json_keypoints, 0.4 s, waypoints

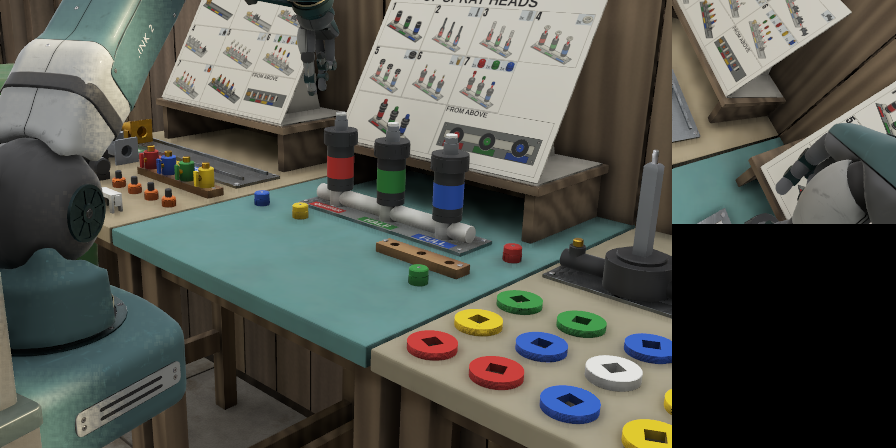R 749 200 210, 0 0 -100, 97 26 0, 18, tips 15 24 125, 15 70 126, 6 43 73. Base. Camera -337 -580 413, 78 53 -32, 57 -82 1
{"arm": {"points": [748.5, 200.1, 329.7, 730.6, 195.3, 209.6, 767.1, 205.1, 209.7], "thumb": [15.3, 24.0, 124.7], "index": [15.2, 70.2, 125.5], "middle": [6.5, 43.2, 72.7]}, "base": [0.0, 0.0, 0.000]}

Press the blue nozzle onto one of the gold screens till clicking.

{"arm": {"points": [746.5, 203.8, 329.5, 727.0, 198.1, 209.5, 766.0, 208.7, 209.5], "thumb": [15.3, 19.7, 125.2], "index": [15.7, 75.3, 127.0], "middle": [6.0, 43.7, 80.5]}, "base": [-0.1, 0.0, -0.001]}
